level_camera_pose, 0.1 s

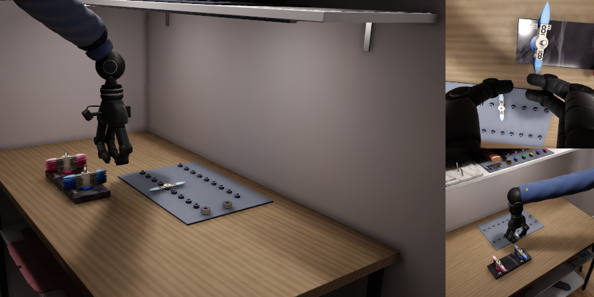R -280 441 1296, 3 100 -5, -60 6 80, 21, tips 0 -22 158, 15 21 160, -15 21 160. Base. Camera 534, 1 29 96, 100 -3 0
R430610574503600495440506580021t500500500i500500500m500500500 B500500500

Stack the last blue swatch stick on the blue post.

R443615577504600495441506580021
